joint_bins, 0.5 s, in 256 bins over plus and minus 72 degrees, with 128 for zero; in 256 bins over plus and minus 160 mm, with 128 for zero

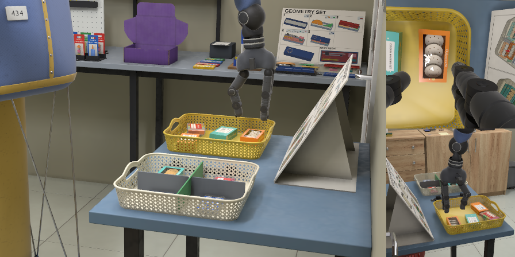R joints 103 -8 -106 74 -72 10 153, 796 300 104, 14 4 -99, 93 35 14, 52, tips 0 -63 177, 15 10 189, -15 12 190. Torso joints 673. Base. Camera 1757 -1224 532, -60 76 -26, 78 62 2

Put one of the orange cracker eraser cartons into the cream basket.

127 127 128 127 128 128 128 88 128 128 128 128 128 128 128 128 128 128 128 128 128
